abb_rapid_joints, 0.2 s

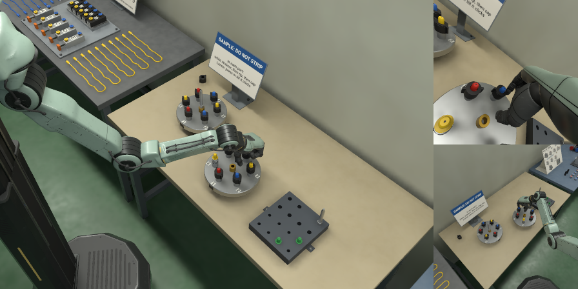R joints 2 31 74 21 -75 -35, 753 67 978, -1 0 -100, 83 55 0, 30, tips 19 24 149, 19 93 151, 8 52 90, -13 48 80. Torso joints 768. Base. Camera 502 -1016 2328, 8 65 -75, 99 -13 0
MoveAbsJ [1.7,31.2,74.2,21.2,-75.1,-35.2], vmax, fine, tool0;
g_MoveTo 30.2;
Set_thumb [19.0,23.5,148.7];
Set_index [18.6,93.3,150.8];
Set_middle [8.3,52.2,89.5];
Set_ring [-13.5,48.5,79.7];
Set_torso [768.0];
Set_base [0.0,0.0,0.0];

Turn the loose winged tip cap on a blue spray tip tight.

MoveAbsJ [3.4,29.0,78.0,21.8,-76.9,-36.1], vmax, fine, tool0;
g_MoveTo 28.9;
Set_thumb [18.6,23.6,148.7];
Set_index [18.6,89.2,149.7];
Set_middle [8.3,52.2,89.7];
Set_ring [-13.4,48.5,79.8];
